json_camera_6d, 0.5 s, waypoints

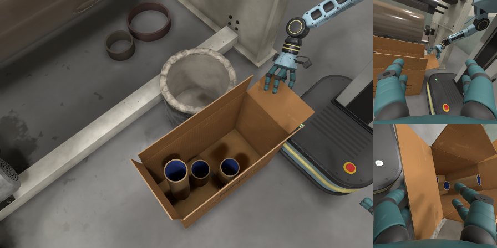R 339 -130 1054, -23 93 30, -73 4 -68, 81, tips 19 -54 131, 19 44 131, -19 44 131, -19 -47 131. L 502 165 689, -38 -76 53, 87 -49 -9, 112, tips 19 66 131, 19 -66 131, -19 -66 131, -19 66 131. Camera 1356, -4 -41 -91
{"right": {"position": [0.339, -0.130, 1.054], "rotation": [0.642, 0.377, -0.668, -0.731, 0.037, -0.682], "gripper": 0.081, "thumb": [0.019, -0.054, 0.131], "index": [0.019, 0.044, 0.131], "middle": [-0.019, 0.044, 0.131], "ring": [-0.019, -0.047, 0.131]}, "left": {"position": [0.502, 0.165, 0.689], "rotation": [-0.324, -0.427, -0.844, 0.868, -0.488, -0.087], "gripper": 0.112, "thumb": [0.019, 0.066, 0.131], "index": [0.019, -0.066, 0.131], "middle": [-0.019, -0.066, 0.131], "ring": [-0.019, 0.066, 0.131]}}

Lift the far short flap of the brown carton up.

{"right": {"position": [0.324, -0.125, 1.025], "rotation": [0.569, 0.383, -0.728, -0.810, 0.110, -0.576], "gripper": 0.073, "thumb": [0.019, -0.054, 0.131], "index": [0.019, 0.034, 0.131], "middle": [-0.019, 0.034, 0.131], "ring": [-0.019, -0.036, 0.131]}, "left": {"position": [0.502, 0.165, 0.689], "rotation": [-0.324, -0.428, -0.844, 0.868, -0.488, -0.086], "gripper": 0.112, "thumb": [0.019, 0.066, 0.131], "index": [0.019, -0.066, 0.131], "middle": [-0.019, -0.066, 0.131], "ring": [-0.019, 0.066, 0.131]}}
